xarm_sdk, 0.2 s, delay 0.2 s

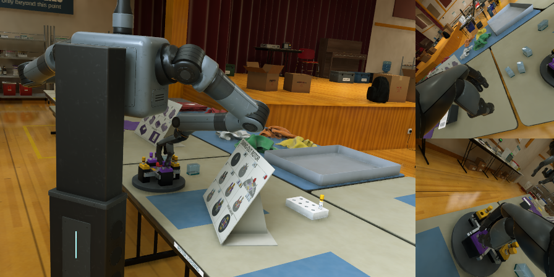R 406 9 927, 0 4 -100, 15 99 4, 6, tips 17 36 123, 25 58 125, 6 59 125, -14 43 57. L 590 362 1089, 0 0 -100, -89 46 0, 39, tips 17 -19 124, 26 -74 125, 6 -75 124, -13 -40 66. Base. Camera -1066 -732 1425, 91 34 -23, 37 -93 8
right.set_servo_cartesian([406.3, 9.0, 926.9, 177.9, -0.5, 171.2])
right.set_gripper_position(57)
right.move_thumb(16.7, 35.9, 123.4)
right.move_index(24.5, 58.4, 124.5)
right.move_middle(5.6, 59.3, 124.7)
right.move_ring(-13.5, 42.8, 56.6)
left.set_servo_cartesian([590.4, 361.6, 1089.2, 179.9, -0.1, -117.6])
left.set_gripper_position(344)
left.move_thumb(16.7, -19.2, 123.5)
left.move_index(26.0, -74.5, 124.8)
left.move_middle(5.6, -74.6, 124.4)
left.move_ring(-13.1, -40.1, 66.2)
base.move(0.0, 0.0, 0.0)

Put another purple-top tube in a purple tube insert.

right.set_servo_cartesian([406.4, 9.0, 926.8, 178.0, -0.5, 171.2])
right.set_gripper_position(123)
right.move_thumb(16.7, 32.1, 123.6)
right.move_index(24.6, 61.8, 124.7)
right.move_middle(5.6, 63.9, 125.0)
right.move_ring(-13.5, 42.8, 56.7)
left.set_servo_cartesian([590.5, 361.5, 1089.2, 179.9, -0.1, -117.6])
left.set_gripper_position(345)
left.move_thumb(16.6, -19.4, 123.5)
left.move_index(25.9, -74.4, 124.8)
left.move_middle(5.6, -75.2, 124.4)
left.move_ring(-13.4, -40.9, 65.5)
